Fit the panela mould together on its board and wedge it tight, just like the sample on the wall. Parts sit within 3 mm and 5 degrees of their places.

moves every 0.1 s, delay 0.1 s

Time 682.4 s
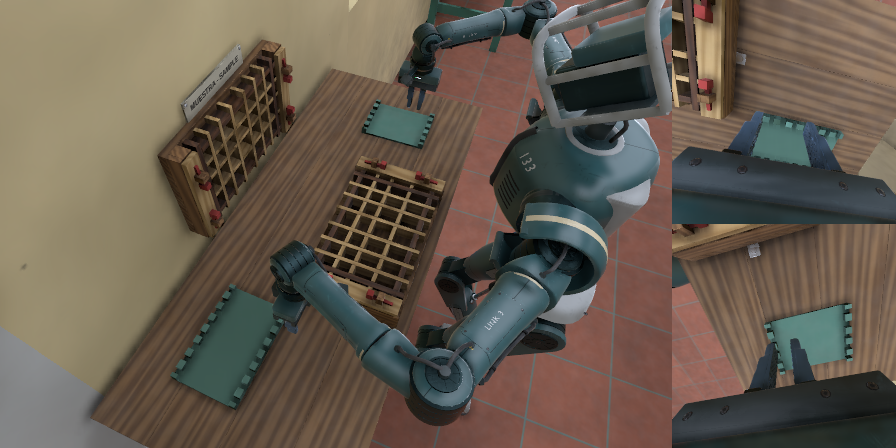C554 R562720516500600501407500536019e636659533 L484718347500600500461500408055e538658295

L499500500
hold
hold
hold
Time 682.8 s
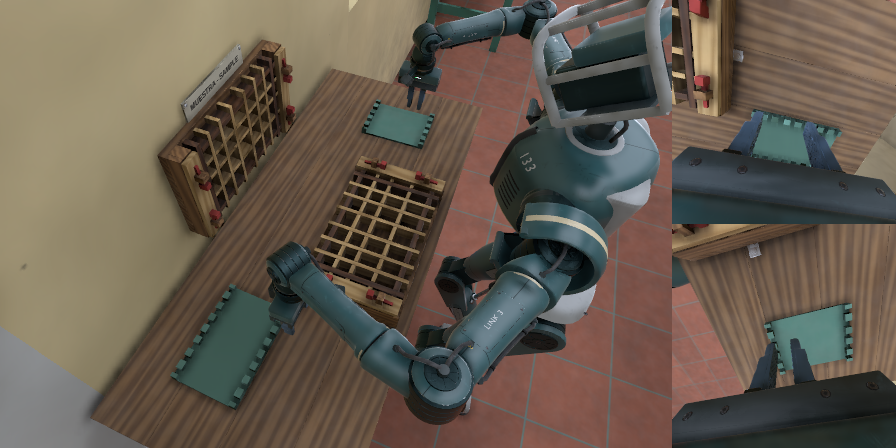C554 R562720516500600501407500536019e636659533 L483718347499600500461500408055e538658296

hold
hold
hold
hold
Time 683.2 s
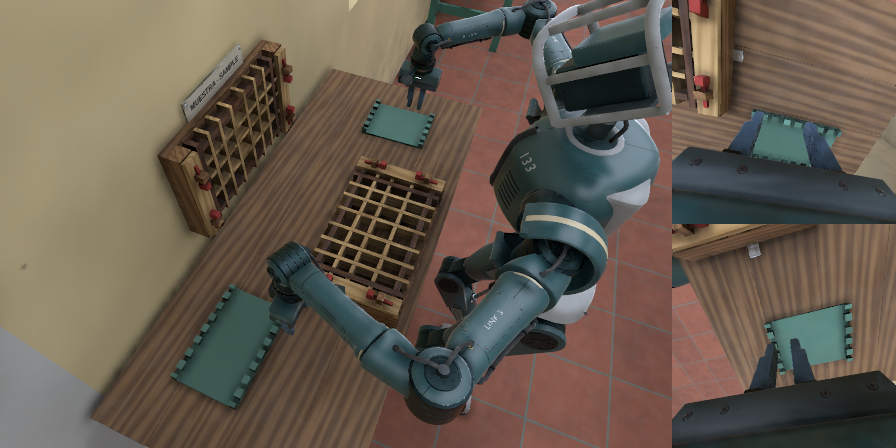C554 R562720516500600501407500536019e636659533 L483718347499600500461500408055e538658296

done
